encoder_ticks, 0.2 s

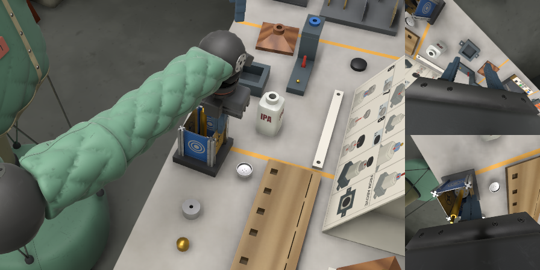R joints 115 33 -109 113 -73 77 -9, 678 -48 911, 0 0 -100, 99 -11 0, 0. L joints 113 50 -92 117 -70 97 -86, 644 185 1041, 0 0 -100, -44 90 0, 56. Torso joints 482. Camera 886 -811 1873, -19 59 -78, 95 31 0
3360,2429,803,3339,1217,2930,1947,0,3339,2613,1001,3381,1253,3149,1074,56,482

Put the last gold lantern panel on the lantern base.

3354,2429,801,3341,1209,2925,1950,0,3339,2614,1001,3381,1253,3149,1074,56,482
